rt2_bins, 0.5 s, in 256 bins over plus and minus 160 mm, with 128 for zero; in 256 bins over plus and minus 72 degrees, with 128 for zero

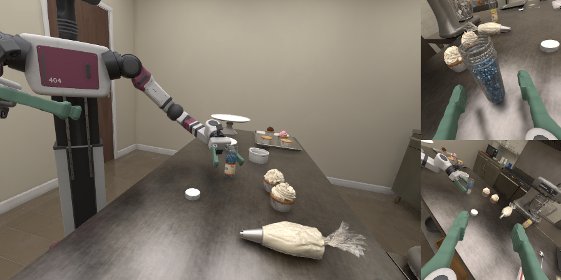R 582 10 245, 20 94 -29, 97 -14 21, 76. L 513 483 48, 90 -16 -41, -18 -98 0, 91. Camera 1045 44 318, -81 53 -27, 52 85 10

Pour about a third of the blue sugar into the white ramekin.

0 128 128 128 128 128 128 61 140 126 122 128 127 128 177
